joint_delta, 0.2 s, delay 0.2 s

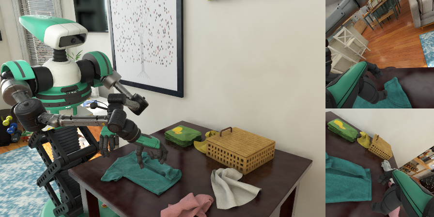R joints 84 16 -70 50 91 -58 -39, 674 -18 865, 4 4 -100, 45 89 5, 59, tips 15 10 125, 24 84 125, 6 84 125, -10 40 66, -21 39 59. L joints 52 22 -51 110 47 -76 5, 465 -56 859, 2 -3 -100, -53 84 -4, 40, tips 15 -19 125, 24 -75 126, 6 -74 125, -10 -40 66, -22 -39 59. Torso joints 204. Camera 1264 -603 1352, -63 71 -32, 75 66 -3

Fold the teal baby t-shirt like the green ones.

R436495676582327425535501t500500500i500500500m500500500r500500500l500500500 L502491521532481470505499t500500500i500500500m500499500r500500500l501500499 T458
